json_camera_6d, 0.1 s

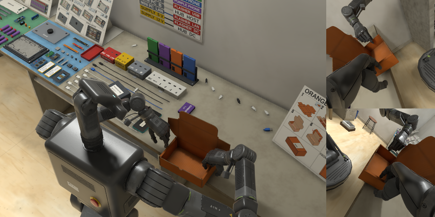R 204 262 1741, -5 63 77, -82 -47 33, 25, tips 15 19 124, 15 74 125, 6 44 74, -10 40 66, -21 39 59. L -11 156 1850, 12 72 68, -81 -33 49, 24, tips 15 -19 124, 15 -74 126, 7 -43 74, -10 -40 66, -21 -39 60. Base. Camera 2299, -3 -68 -73
{"right": {"position": [0.204, 0.262, 1.741], "rotation": [-0.576, 0.612, -0.541, -0.815, -0.474, 0.332], "gripper": 0.025, "thumb": [0.015, 0.019, 0.124], "index": [0.015, 0.074, 0.125], "middle": [0.006, 0.044, 0.074], "ring": [-0.010, 0.040, 0.066], "little": [-0.021, 0.039, 0.059]}, "left": {"position": [-0.011, 0.156, 1.850], "rotation": [-0.577, 0.610, -0.543, -0.808, -0.331, 0.487], "gripper": 0.024, "thumb": [0.015, -0.019, 0.124], "index": [0.015, -0.074, 0.126], "middle": [0.007, -0.043, 0.074], "ring": [-0.010, -0.040, 0.066], "little": [-0.021, -0.039, 0.060]}, "base": [0.000, 0.000, 0.000]}

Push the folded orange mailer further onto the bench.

{"right": {"position": [0.203, 0.263, 1.742], "rotation": [-0.576, 0.612, -0.542, -0.816, -0.474, 0.332], "gripper": 0.022, "thumb": [0.015, 0.022, 0.124], "index": [0.015, 0.070, 0.125], "middle": [0.006, 0.043, 0.074], "ring": [-0.010, 0.041, 0.066], "little": [-0.021, 0.040, 0.058]}, "left": {"position": [-0.012, 0.154, 1.847], "rotation": [-0.577, 0.610, -0.543, -0.808, -0.331, 0.487], "gripper": 0.022, "thumb": [0.015, -0.022, 0.124], "index": [0.015, -0.070, 0.125], "middle": [0.007, -0.043, 0.075], "ring": [-0.010, -0.040, 0.066], "little": [-0.021, -0.039, 0.059]}, "base": [0.000, 0.000, 0.000]}
